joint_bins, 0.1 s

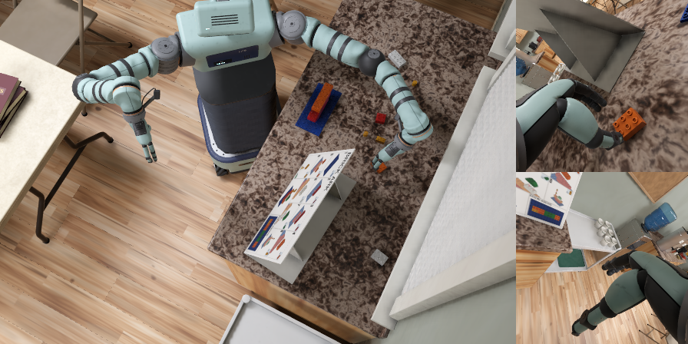R joints 108 90 -43 103 139 -127 86, 476 -314 292, 0 0 -100, 100 0 0, 81, tips 13 -10 103, 18 89 104, 3 90 105. L joints 88 70 -57 44 154 -107 -36, 624 413 69, 0 0 -100, -41 91 0, 46, tips 13 -10 104, 18 -68 105, 4 -69 105. Torso joints 164. Base. Camera 1183 -60 1870, -32 3 -95, 22 97 -5

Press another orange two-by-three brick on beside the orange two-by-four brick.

127 128 128 128 127 129 128 255 128 128 128 128 128 128 128 128 128 118 124 146 128 117 126 127 118 128 126 128 128 130 128 128 130 128 129 128 128 128
